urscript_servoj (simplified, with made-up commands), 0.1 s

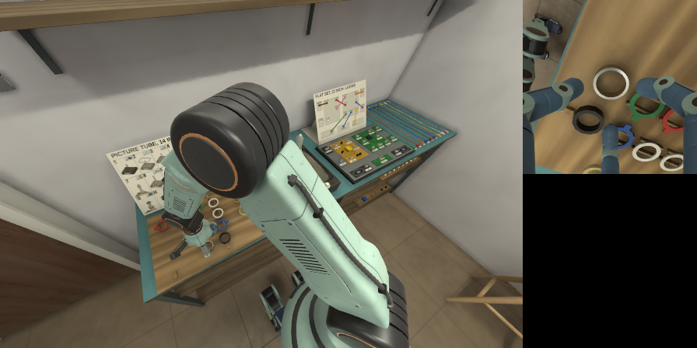R joints -36 30 115 -12 27 45, 332 262 67, 0 0 -100, 100 1 0, 58, tips 0 -37 147, 32 19 146, -32 19 146. Torso joints 236. Base. Camera 42 175 739, 56 -29 -77, -46 -89 0
servoj([-0.6209, 0.5296, 2.0117, -0.2034, 0.4732, 0.7838])
rq_move(151)
set_thumb([0.000, -0.037, 0.147])
set_index([0.032, 0.019, 0.146])
set_middle([-0.032, 0.019, 0.146])
set_torso([0.236])
set_base([0.000, 0.000, 0.0000])

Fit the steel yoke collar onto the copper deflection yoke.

servoj([-0.6217, 0.5292, 2.0137, -0.2090, 0.4701, 0.7895])
